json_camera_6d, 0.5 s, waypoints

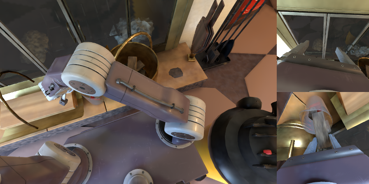R -255 -71 749, 10 -22 97, -99 -15 6, 49. L -477 -140 413, -31 -56 76, 95 -16 27, 110. Camera 855, 1 -41 -91
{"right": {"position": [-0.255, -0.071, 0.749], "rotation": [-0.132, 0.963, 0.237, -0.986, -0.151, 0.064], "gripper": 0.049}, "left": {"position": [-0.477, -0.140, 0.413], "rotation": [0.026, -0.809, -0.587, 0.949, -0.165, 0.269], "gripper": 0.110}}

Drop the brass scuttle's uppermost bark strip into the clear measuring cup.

{"right": {"position": [-0.255, -0.069, 0.751], "rotation": [-0.132, 0.963, 0.235, -0.987, -0.151, 0.063], "gripper": 0.067}, "left": {"position": [-0.477, -0.140, 0.413], "rotation": [0.026, -0.808, -0.588, 0.949, -0.165, 0.269], "gripper": 0.110}}
